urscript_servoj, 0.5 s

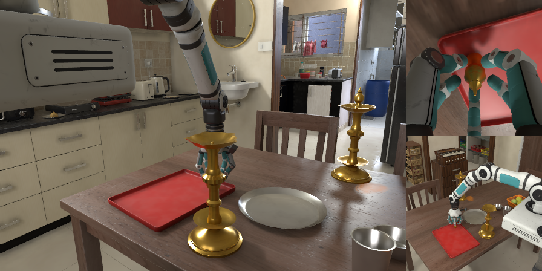R joints -4 80 61 0 38 -92, 696 51 56, 0 0 -100, -11 99 0, 40, tips 0 -28 147, 27 -8 146, 16 23 147, -16 23 146, -27 -9 147. Torso joints 863. Base. Camera -119 -356 430, 85 47 -25, 48 -88 -3
servoj([-0.0783, 1.3994, 1.0724, 0.0010, 0.6673, -1.6056])
rq_move(190)
set_thumb([0.000, -0.028, 0.147])
set_index([0.027, -0.008, 0.146])
set_middle([0.016, 0.023, 0.147])
set_ring([-0.016, 0.023, 0.146])
set_little([-0.027, -0.009, 0.147])
set_torso([0.863])
set_base([0.000, 0.000, 0.0000])

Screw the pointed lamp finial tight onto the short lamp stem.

servoj([-0.0780, 1.3996, 1.0735, 0.0010, 0.6654, -1.6058])
rq_move(225)
set_thumb([0.000, -0.015, 0.147])
set_index([0.016, -0.005, 0.147])
set_middle([0.009, 0.013, 0.147])
set_ring([-0.009, 0.013, 0.147])
set_little([-0.015, -0.005, 0.147])
